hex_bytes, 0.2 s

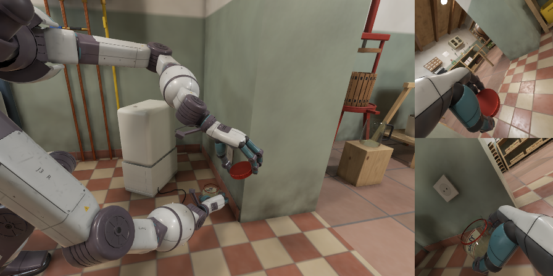R 42 687 927, -15 40 91, 99 -1 17, 81, tips 21 6 153, 30 106 154, 6 108 154. L 124 340 615, 40 92 1, -80 34 50, 67, tips 23 -14 153, 31 -104 155, 5 -99 154. Camera 799, 1 36 93, 100 -3 0

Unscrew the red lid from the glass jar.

78E78898080A7FF81A7228008008008008008008008008006EA8F66C37E28007948E9800800800800800800800800800
